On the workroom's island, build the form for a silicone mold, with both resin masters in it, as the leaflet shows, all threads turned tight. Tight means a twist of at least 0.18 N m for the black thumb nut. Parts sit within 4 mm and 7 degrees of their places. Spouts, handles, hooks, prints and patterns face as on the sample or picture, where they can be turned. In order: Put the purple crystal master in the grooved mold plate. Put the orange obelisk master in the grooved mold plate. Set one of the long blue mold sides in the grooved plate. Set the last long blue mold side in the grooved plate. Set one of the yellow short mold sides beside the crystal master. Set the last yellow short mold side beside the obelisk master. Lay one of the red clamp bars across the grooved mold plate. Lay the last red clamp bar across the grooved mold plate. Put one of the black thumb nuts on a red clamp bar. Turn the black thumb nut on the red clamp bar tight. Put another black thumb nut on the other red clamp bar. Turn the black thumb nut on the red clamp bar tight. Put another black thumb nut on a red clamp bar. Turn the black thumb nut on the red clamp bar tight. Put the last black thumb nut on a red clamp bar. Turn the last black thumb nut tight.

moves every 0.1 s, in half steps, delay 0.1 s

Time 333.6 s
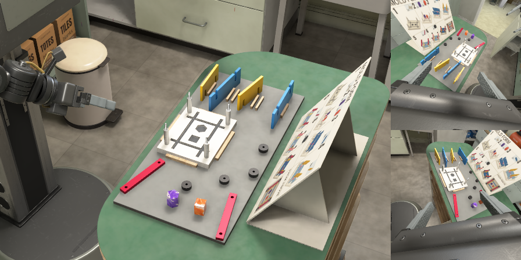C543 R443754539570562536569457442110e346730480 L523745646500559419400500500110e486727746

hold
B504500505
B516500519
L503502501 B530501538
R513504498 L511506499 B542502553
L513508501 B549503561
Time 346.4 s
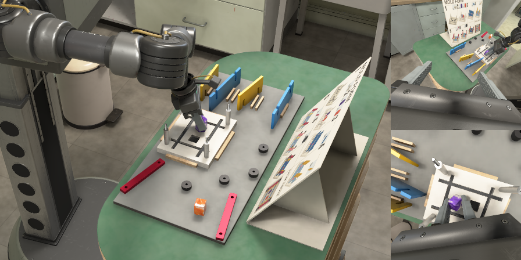C543 R504807578532595502508500400026e482711523 L545745676522559422404500472110e481727761

R500504500
hold
hold
hold
R500502500500500502513
hold
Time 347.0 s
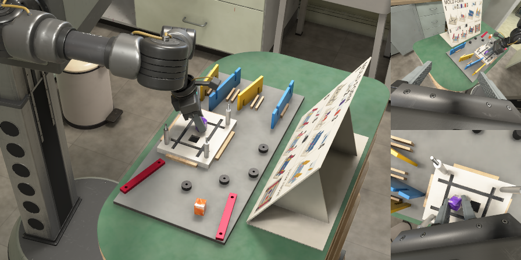C543 R504808578533595502508500400026e482712523 L544745676522559422404500472110e481727761

hold
R500500500
hold
hold
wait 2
R500488500
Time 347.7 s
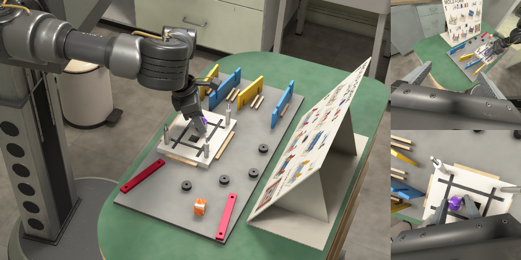C543 R504808578532595502508500400039e482712523 L545745676522559422404500472110e481727761

R500476498
R499456494
R498444488
R499434472500504498500
R499436451500506500503
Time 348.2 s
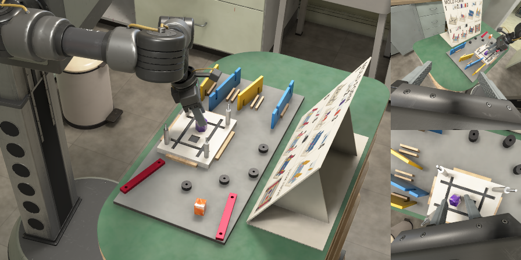C543 R504799576532595502508500400039e481706521 L545745676522559422404500472110e481727761

R499448429500510500500e462452440
R499464409500512500500e452464426
R499480396500514498500
R498490392500514498500
R498498391500516500500
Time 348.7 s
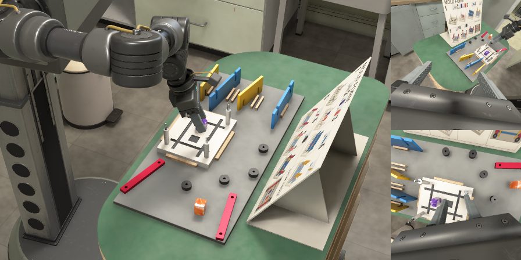C543 R504788555533594499498500400040e471696505 L545745676522559422404500472110e481727761

R498504391500516500500
R498510391500514500500
R498514392500514498500e433512437
R498522392500516498500
R499526398498514498500
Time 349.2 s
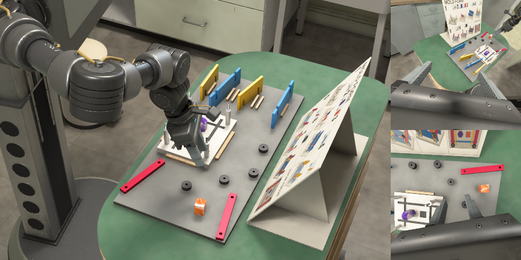C543 R503790528533594495485500401042e454699485 L545745676522559422404500472110e481727761

R500530411498512500500
R498528425500510500500
R498522447500508498500
R498514468500506498500
R501506484
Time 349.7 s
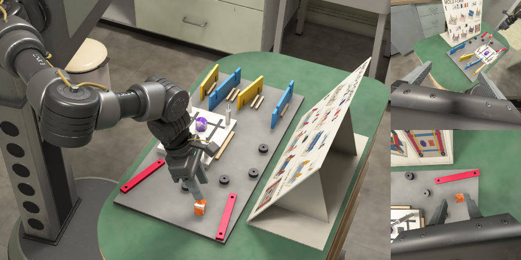C543 R503797509533594492476500403042e441705476 L545745676522559422404500472110e481727761

hold
hold
hold
hold
R498508502
R500518502500502500500
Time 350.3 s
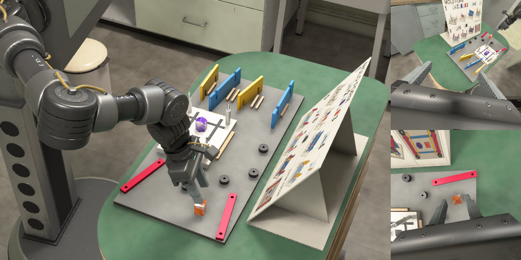C543 R503798507533594491475500403042e440706475 L545745676522559422404500472110e481727761

R500534500
R500546500
R500550500
R500544500
R500530500e507514503
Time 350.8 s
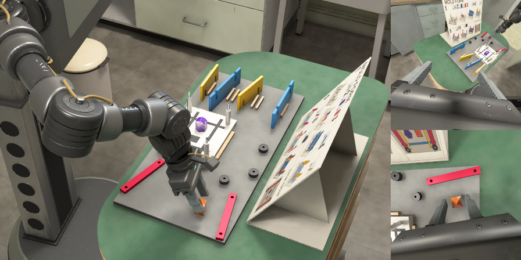C543 R503807508533594491474500403042e442711475 L545745676522559422404500472110e481727761

R498516500
R498506500
hold
R500500500
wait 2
R500500500500500500460
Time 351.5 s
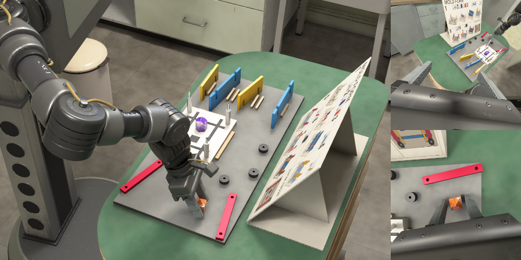C543 R503811507533594491474500403042e443714476 L545745676522559422404500472110e481727761

R500500500500500500460
R500500500500500500460
R500500500500500500468
hold
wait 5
R500488500
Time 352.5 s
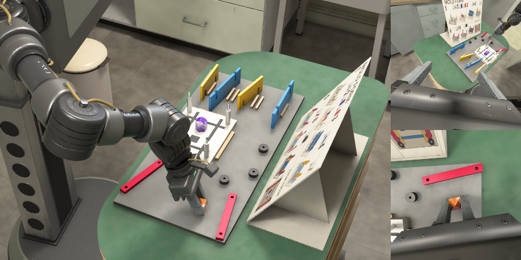C543 R503811507533594491474500403022e443714476 L545745676522559422404500472110e481727761

R500474500
R499454506
R498440513500502500500
R497430529500504500500
R497428549500504502500
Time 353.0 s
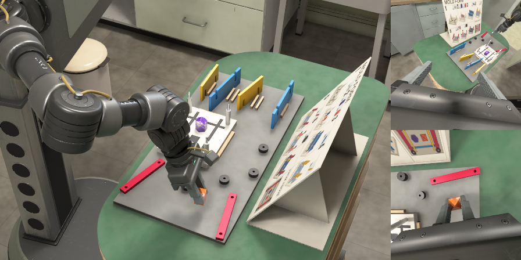C543 R503801509533594491473500404022e442709476 L545745676522559422404500472110e481727761

R495440572498506502500e550448540
R496456590498508500500e569456556
R495472603500508500500e581462573
R493482607500508500500e582470578
R491492607500510500500e587476594
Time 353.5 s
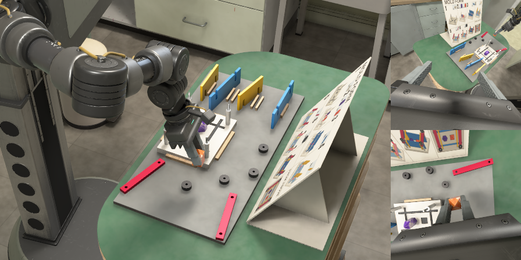C543 R502789530533594488467500405022e455698486 L545745676522559422404500472110e481727761

R492500609500510500500e586468610
R492510609500510502500e581474621
R493520605500508502500e571494617
R493534593500508500500e560520603
R493548574502506500500e547536587
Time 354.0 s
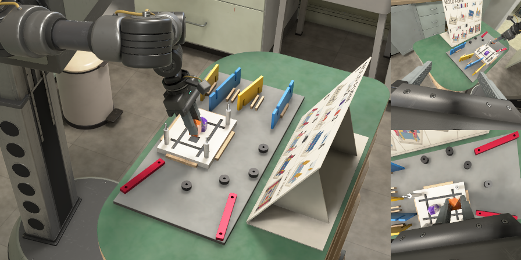C543 R500791557531594486460499408022e476692514 L545745676522559422404500472110e481727761

R495554550502504500500e533544559
R498552531
R498540513500502500500
R499528504
R500514500
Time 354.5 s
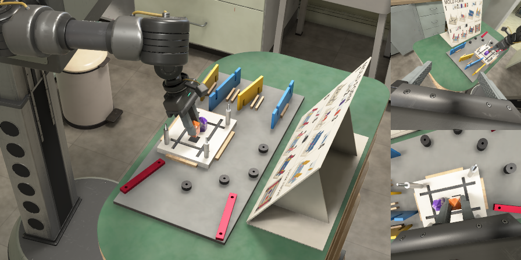C543 R499803567531594485457500410022e484702528 L545745676522559422404500472110e481727761

hold
hold
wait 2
R500502500
R500506500500500498500
R500510498
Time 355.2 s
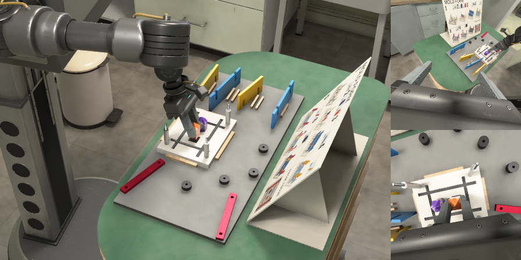C543 R499804567531594485457500410022e484704529 L545745676522559422404500472110e481727761

R500514498
R500514500
R500514500
R500510500
R500508500
